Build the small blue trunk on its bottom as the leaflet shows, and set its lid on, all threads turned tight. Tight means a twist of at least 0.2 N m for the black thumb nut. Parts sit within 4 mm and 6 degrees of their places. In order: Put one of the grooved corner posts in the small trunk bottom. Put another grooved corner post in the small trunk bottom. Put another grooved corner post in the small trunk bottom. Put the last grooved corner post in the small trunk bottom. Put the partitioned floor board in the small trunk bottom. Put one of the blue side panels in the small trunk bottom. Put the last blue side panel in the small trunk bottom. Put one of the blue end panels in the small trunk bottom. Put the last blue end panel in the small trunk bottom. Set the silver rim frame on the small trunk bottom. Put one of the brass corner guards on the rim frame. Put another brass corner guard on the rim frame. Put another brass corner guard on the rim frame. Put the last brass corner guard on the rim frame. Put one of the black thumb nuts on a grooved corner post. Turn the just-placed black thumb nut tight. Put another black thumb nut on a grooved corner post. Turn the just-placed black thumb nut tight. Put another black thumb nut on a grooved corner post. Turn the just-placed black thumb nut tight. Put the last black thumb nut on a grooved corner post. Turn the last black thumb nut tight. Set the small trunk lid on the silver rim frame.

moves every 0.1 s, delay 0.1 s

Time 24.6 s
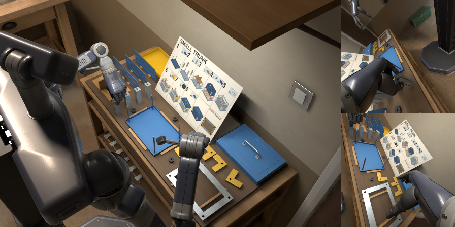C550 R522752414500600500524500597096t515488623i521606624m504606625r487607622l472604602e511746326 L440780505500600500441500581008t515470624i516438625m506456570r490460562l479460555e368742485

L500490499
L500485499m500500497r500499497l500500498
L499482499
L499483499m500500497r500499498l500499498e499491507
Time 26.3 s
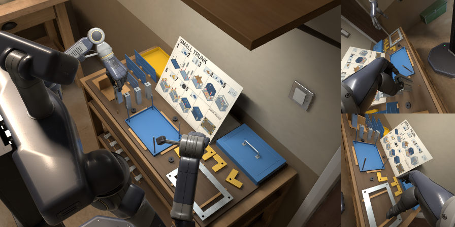C550 R522752414500600500524500597096t515488623i521606624m504606625r487607622l472604602e511746326 L447755506500600500424500565008t515470624i516438625m507455563r489457556l478458551e368733493

L520465501500477500500e505487511
L522477502500475500500e506491508
L524488502500473499500e505496505
L525498502500472499500
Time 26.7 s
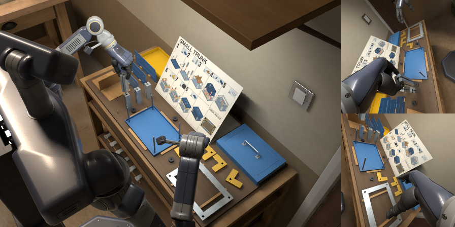C550 R522752414500600500524500597096t515488623i521606624m504606625r487607622l472604602e511746326 L457742507500600500405499533008t515470624i516438625m507455563r489457556l478458551e371728496

L525504502500471500500
L526506502500471500500
L526506502501471499500
L526506502501471499500
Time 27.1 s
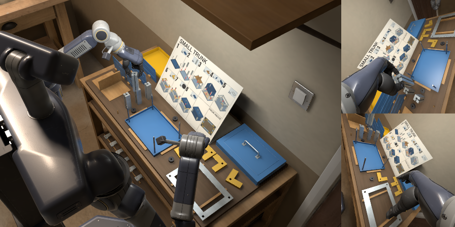C550 R522752414500600500524500597096t515488623i521606624m504606625r487607622l472604602e512746326 L468744509500600500401500489008t515470624i516438625m507455563r489457556l478458551e376729498

L525506501501471500500e523495510
L522506501501474500500
L518504501500479499500
L512503501500486499500
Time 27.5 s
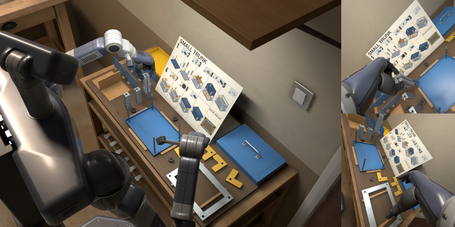C550 R522752414500600500524500597096t515488623i521606624m504606625r487607622l472604602e511746326 L478746510500600501411500454008t515470624i516438625m507455563r489457556l478458551e384728501

L506501500501492500500
L502500499501496500500
hold
hold
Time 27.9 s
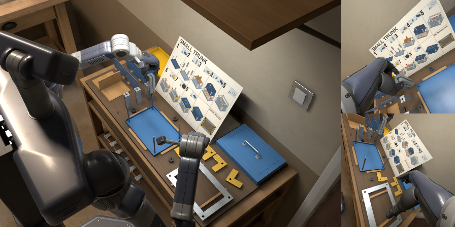C550 R522752414500600500524500597096t515488623i521606624m504606625r487607622l472604602e511746326 L482747510500600501419501441008t515470624i516438625m507455563r489457556l478458551e389728502

hold
L499501500
L499502500499500501500
L499503500
L499503500
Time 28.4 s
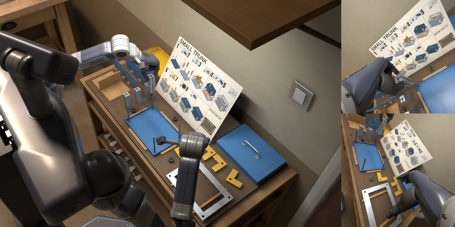C550 R522752414500600500524500597096t515488623i521606624m504606625r487607622l472604602e511746326 L482748510499600500419500441008t515470624i516438625m507455563r489457556l478458551e389728502

L499503499
L499503499
L499503499
L499503499
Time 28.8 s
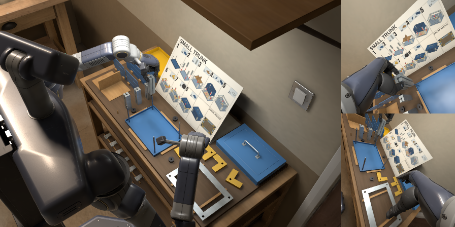C550 R522752414500600500524500597096t515488623i521606624m504606625r487607622l472604602e511746326 L482750510499600500419500441008t515470624i516438625m507455563r489457556l478458551e388729501

L499503499
L500503499
L500502499
hold
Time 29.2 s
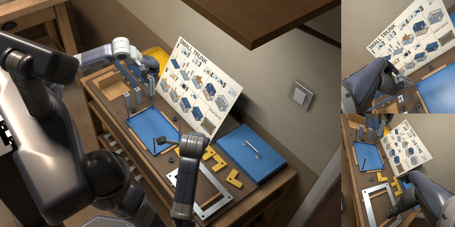C550 R522752414500600500524500597096t515488623i521606624m504606625r487607622l472604602e511746326 L482752510499600500419500441008t515470624i516438625m507455563r489457556l478458551e388730501

hold
L499502499
L499506499
L499512499e496505497
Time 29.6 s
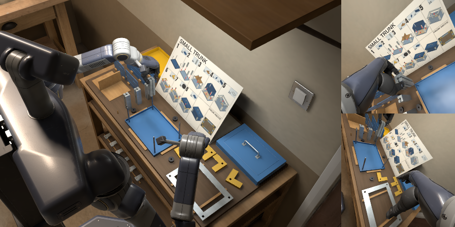C550 R522752414500600500524500597096t515488623i521606624m504606625r487607622l472604602e511746326 L482753510499600500419500441008t515470624i516438625m507455563r489457556l478458551e388731500

L499517499e495507495
L499523499e495512492
L499527499e495515490
L499530499t505468486e495515489
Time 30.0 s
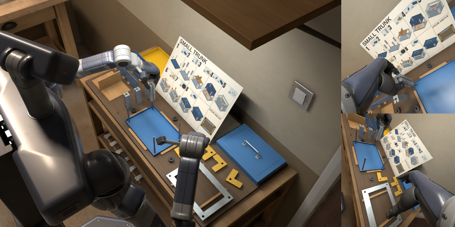C550 R522752414500600500524500597096t515488623i521606624m504606625r487607622l472604602e511746326 L482763510499600500419500441008t515470624i516438625m507455563r489457556l478458551e386736497

L499531499e495514489
L499527499e496512490
L499521499e497509492
L499515499
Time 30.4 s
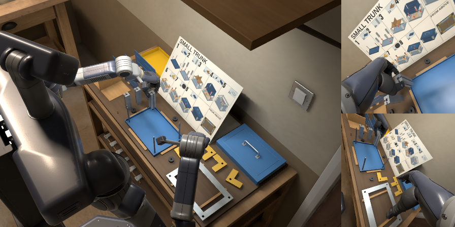C550 R522752414500600500524500597096t515488623i521606624m504606625r487607622l472604602e511746326 L482776510499600500419500441008t516470624i516438625m507455563r489457556l478458551e384741493

L499510499
L499506499
hold
L499500499
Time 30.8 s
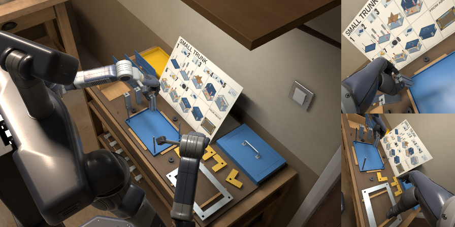C550 R522752414500600500524500597096t515488623i521606624m504606625r487607622l472604602e511746326 L482779510499600500419500441008t517470624i516438625m507455563r489457556l478458551e383743491

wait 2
L500500499t501483495i502516495
Lt500501500i500501500
Lt500502500i500499500
Lt500503500i500498500
Lt500503500i500497500
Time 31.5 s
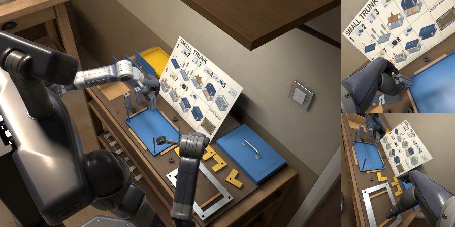C550 R522752414500600500524500597096t515488623i521606624m504606625r487607622l472604602e511746326 L482779510499600500419500441012t516473624i515436625m507455563r489457556l478458551e383743491

Lt500504500i500495500m500500502r500501502l500501501
Lm500501506r501504503l501502505
Lt499501500r500501505l500501503
L499496500t499503500i500497500m500500506r500501503l501501506
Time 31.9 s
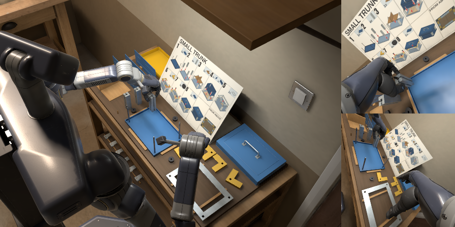C550 R522752414500600500524500597096t515488623i521606624m504606625r487607622l472604602e511746326 L482779510499600500419500441017t516476624i515431625m507456567r490460559l478460554e383743491

L499491500t499502500m500500506r500499505l501501504
L498482499
L496471499l500500502
L490469500m500500502r500500502l500500501e495487509
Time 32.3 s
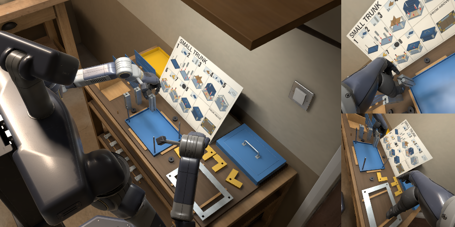C550 R522752414500600500524500597096t515488623i521606624m504606625r487607622l472604602e511746326 L481771510499600500419500441020t515478624i515429625m507456573r490459564l479461559e384740493

L479476502e485490503
L467489503e472499491
L456503504500500499500r500501501e461507477
L453512504e458509470
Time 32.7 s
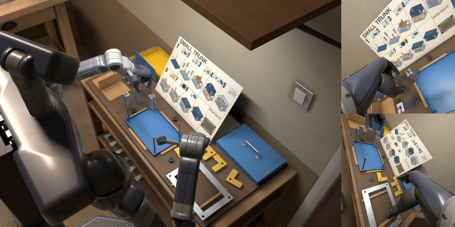C550 R522752414500600500524500597096t515488623i521606624m504606625r487607622l472604602e511746326 L470766511500600501419500441020t515478624i515428625m507457574r490459565l478461559e377738493

L458513504
L468510503
L480506502
L490503500
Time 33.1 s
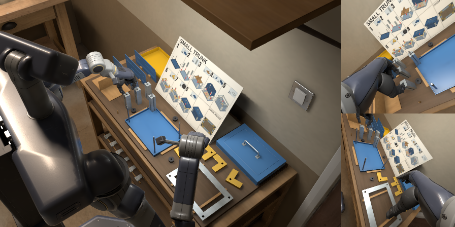C550 R522752414500600500524500597096t515488623i521606624m504606625r487607622l472604602e512746326 L453771514501600501419501441020t515478624i515428625m507457574r490460566l479461559e359742478

hold
hold
hold
L499502500
L499506500
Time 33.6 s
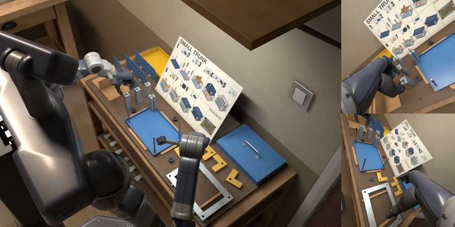C550 R522752414500600500524500597096t515488623i521606624m504606625r487607622l472604602e512746326 L452771514500600501419501441020t515478624i515428625m507457574r490460566l479461559e358742477

L499510499
L500513499
L500514499
L499512499
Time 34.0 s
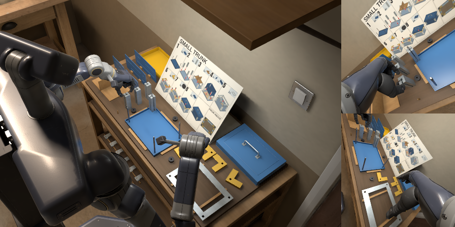C550 R522752414500600500524500597096t515488623i521606624m504606625r487607622l472604602e512746326 L452776514500600500419500441020t515478624i515428625m507457574r490460566l479461559e359745474

L499508499
L499505499
hold
hold
